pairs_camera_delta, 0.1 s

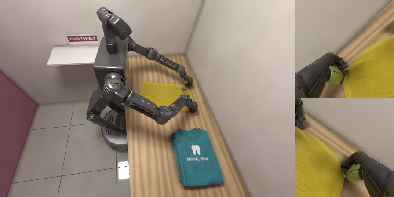R 362 86 1194, -6 52 86, 99 -4 9, 0, tips 17 47 120, 22 60 125, 4 56 124, -13 52 122, -27 54 110. L 378 -109 1329, -2 61 79, -100 -8 4, 0, tips 17 -45 122, 24 -60 125, 4 -59 124, -13 -55 121, -28 -57 109. Base. Camera 1020, 7 -56 -82

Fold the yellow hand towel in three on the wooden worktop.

R: position x=-2 y=+3 z=+4 rotation rx=-0.2 ry=-0.5 rz=+0.3 thumb thumb_x=+4 thumb_y=+29 thumb_z=-18 index index_x=-2 index_y=-24 index_z=-11 middle middle_x=+1 middle_y=-11 middle_z=-5 ring ring_x=+0 ring_y=+1 ring_z=+0 little little_x=+0 little_y=+0 little_z=+0 | L: position x=-2 y=+1 z=+3 rotation rx=+0.1 ry=-0.5 rz=+0.2 thumb thumb_x=+4 thumb_y=-32 thumb_z=-20 index index_x=-4 index_y=+21 index_z=-9 middle middle_x=+1 middle_y=+12 middle_z=-4 ring ring_x=+0 ring_y=+0 ring_z=+0 little little_x=+0 little_y=+1 little_z=+0 | base forward=+0 left=+0 turn_left=+0.0
